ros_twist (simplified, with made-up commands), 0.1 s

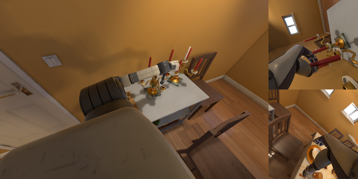R 487 -364 1316, 1 1 -100, 100 3 2, 96, tips 15 -12 123, 21 106 124, 4 106 125, -13 107 122, -28 104 102. L 605 543 1124, 40 79 -46, -88 47 4, 13, tips 15 -32 125, 25 -59 126, 7 -60 125, -10 -42 56, -22 -42 51. Base. Head 66 50. Camera 81 71 1601, 26 59 -77, 92 -40 0

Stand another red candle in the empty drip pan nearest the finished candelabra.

right_twist: {linear: {x: 0.000, y: 0.000, z: 0.000}, angular: {x: 0.00, y: 0.00, z: 0.00}}
right_gripper: {position: 0.096}
right_thumb: {thumb_x: 0.000, thumb_y: 0.000, thumb_z: 0.000}
right_index: {index_x: 0.000, index_y: 0.000, index_z: 0.000}
right_middle: {middle_x: 0.000, middle_y: 0.000, middle_z: 0.000}
right_ring: {ring_x: 0.000, ring_y: 0.000, ring_z: 0.000}
right_little: {little_x: 0.000, little_y: 0.000, little_z: 0.000}
left_twist: {linear: {x: 0.111, y: 0.070, z: -0.008}, angular: {x: 0.01, y: 0.00, z: -0.21}}
left_gripper: {position: 0.000}
left_thumb: {thumb_x: 0.000, thumb_y: 0.000, thumb_z: 0.000}
left_index: {index_x: 0.000, index_y: 0.000, index_z: 0.000}
left_middle: {middle_x: 0.000, middle_y: 0.000, middle_z: 0.000}
left_ring: {ring_x: 0.000, ring_y: 0.000, ring_z: 0.000}
left_little: {little_x: 0.000, little_y: 0.000, little_z: 0.000}
cmd_vel: {linear: {x: 0.000, y: 0.000}, angular: {z: 0.00}}
head: {pan: 0.00, tilt: 0.00}
